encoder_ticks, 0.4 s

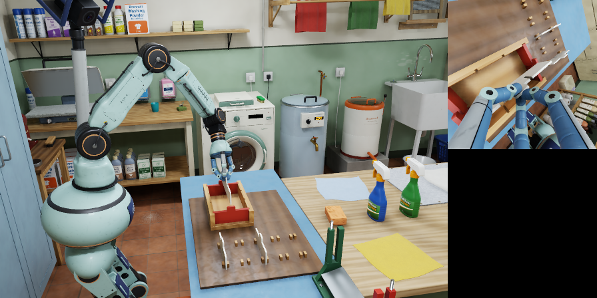R joints -10 32 109 131 -53 20, 464 -70 164, 1 -59 -80, -89 -37 26, 1, tips 0 -10 146, -2 7 141, -9 2 146. Torso joints 307. Base. Camera 151 -1335 787, 22 91 -36, 97 -25 -3
1939,2408,3284,3538,1449,2270,1,0,-10,146,-2,7,141,-9,2,146,307,0,0,2048

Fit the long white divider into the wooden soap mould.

1941,2412,3289,3532,1465,2282,28,1,18,126,-20,-11,122,22,-10,122,307,0,0,2048
